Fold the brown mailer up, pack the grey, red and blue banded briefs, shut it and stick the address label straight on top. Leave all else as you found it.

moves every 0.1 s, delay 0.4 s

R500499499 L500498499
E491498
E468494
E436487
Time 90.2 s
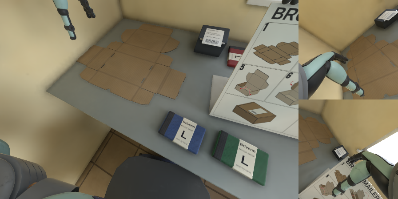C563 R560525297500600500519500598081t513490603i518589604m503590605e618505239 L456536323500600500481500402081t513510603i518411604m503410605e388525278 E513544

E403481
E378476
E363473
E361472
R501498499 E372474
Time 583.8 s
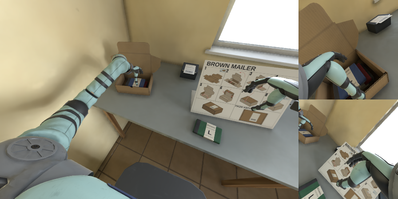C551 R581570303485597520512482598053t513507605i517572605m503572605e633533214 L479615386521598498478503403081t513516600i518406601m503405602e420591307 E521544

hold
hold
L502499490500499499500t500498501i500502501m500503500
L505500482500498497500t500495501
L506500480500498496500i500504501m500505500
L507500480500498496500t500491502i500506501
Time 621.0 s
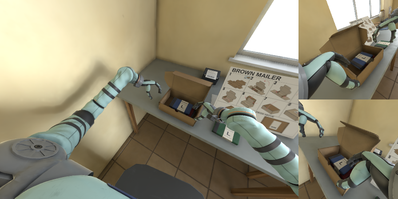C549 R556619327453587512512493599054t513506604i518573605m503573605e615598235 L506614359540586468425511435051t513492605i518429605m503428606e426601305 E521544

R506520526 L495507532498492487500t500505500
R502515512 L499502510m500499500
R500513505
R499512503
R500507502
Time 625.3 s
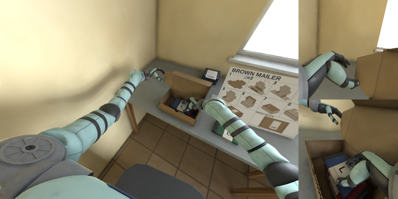C549 R553639351453588508506494600048t516511604i518570605m505573604e599599256 L524615397587549497482526405049t513491604i518430605m503430605e455603307 E521544

L487501476500492500500
L493502473500490500500
L499502472500488499500i500502500e506522462
R500510498 L505502473500488499500e512518463
L510501474500491500500i500505500e517513467
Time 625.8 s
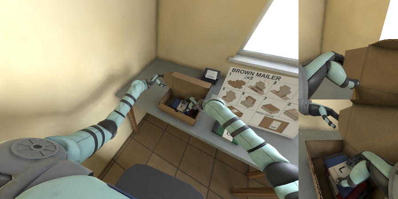C549 R553639351453588508506494600049t516511604i518572605m505573604e599599256 L523617386589545504491526404049t513491604i518429605m503430605e450613297 E521544

L516500478500494500500e518508475
L521499483500496500500i500506500e517504484
L525497488500498500500i500506500e517500492
Rm498500502 L527495494500498500500e518497498
L527495500500498500500e519495504
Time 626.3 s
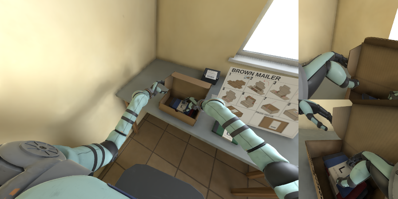C549 R553639352453588508506494600049t516511604i518572605m505573604e599599256 L524618371586545523512526404050t513491604i518427605m503430605e456624276 E521544

L527495505e518493509
L526497509500499501500e517491514
L525498513500498501500e515489517
L523501516i501500500e512488519
L519502515500499500500i501499500e510489518
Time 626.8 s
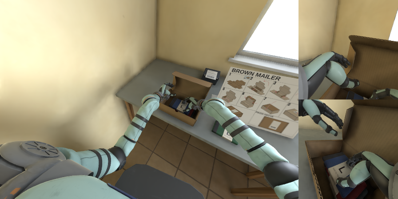C549 R553639352453588508506494600049t516510604i518572605m505573604e599599256 L536616368585544528517526405048t513491604i517432605m503430605e464623274 E521544

L510501509i501498500
Li500498500
L500499500i500497500
Li500497500
Li500496500
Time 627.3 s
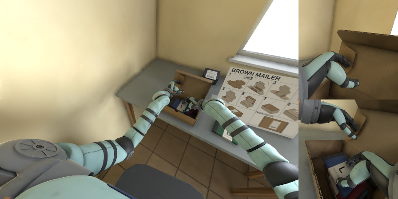C549 R553639352453588508506494600049t516510604i518572605m506573604e599599256 L548616375584545530520526405047t513491604i518434605m503430605e471617283 E521544

hold
Li500496500
Li500496500
Li500495500
L496499499
L483498490500501500500i500495500e476509497
L471497483500502500500e459512497
L464499487500503500500e453510499
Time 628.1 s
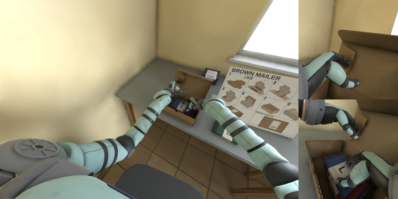C549 R553639352453588508506493600049t517510604i518572605m506573604e599599256 L549616375584545530520526406048t513491604i518432605m503430605e472617283 E521544

L461500495499505500500i500499500
L462500505499507502500i500501500
L462497509500510506500i500503500
L463490504500516512500
L464484498499521517500
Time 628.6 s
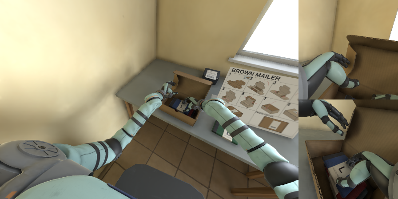C549 R553639352453588508506493600049t517510604i518572605m506572604e599599256 L535616370585545528517526405050t513491604i518427605m503430605e458621282 E521544

L463483495498522520500
L467485495498519519500
L481491497499512511500
hold
hold
